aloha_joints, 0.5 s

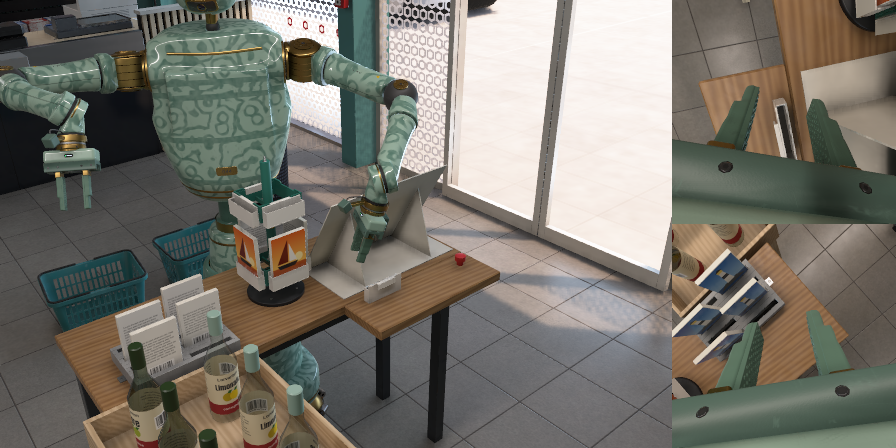R joints 103 63 -100 111 -132 81 29, 520 -316 1145, 48 0 -88, 0 -100 0, 40. L joints 75 55 -99 80 -97 71 -84, 468 326 929, -4 -30 -95, -99 -11 7, 44. Torso joints 439. Base. Camera 1939 118 1772, -89 9 -46, 12 99 -3
[1.312, 0.959, -1.728, 1.393, -1.697, 1.235, -1.465, 0.40, 1.791, 1.104, -1.748, 1.938, -2.302, 1.413, 0.501, 0.37, 0.439, 0.000, 0.000, 0.000]

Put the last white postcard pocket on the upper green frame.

[1.097, 1.138, -1.689, 1.387, -1.619, 0.974, -1.210, 0.40, 1.790, 1.103, -1.748, 1.935, -2.301, 1.412, 0.500, 0.37, 0.439, 0.000, 0.000, 0.000]
